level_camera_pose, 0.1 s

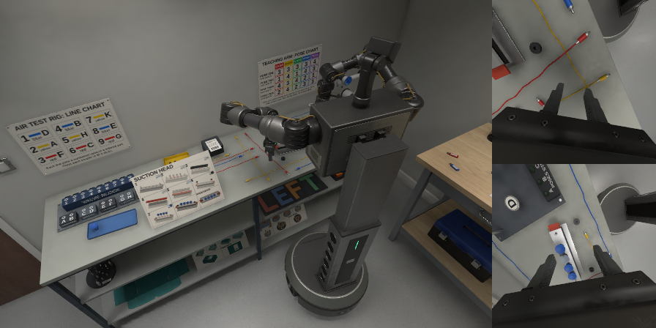R 387 992 1414, 0 100 0, 19 0 -98, 71. L 74 1131 1234, 0 100 0, -32 0 -95, 39. Base. Camera 1248, -5 69 72, 100 7 0
R597748603500600500519500402071 L519783558500600500468500405039 B500500500

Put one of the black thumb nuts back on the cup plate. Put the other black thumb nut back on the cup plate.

L519783559500600500468500405039 B500500513
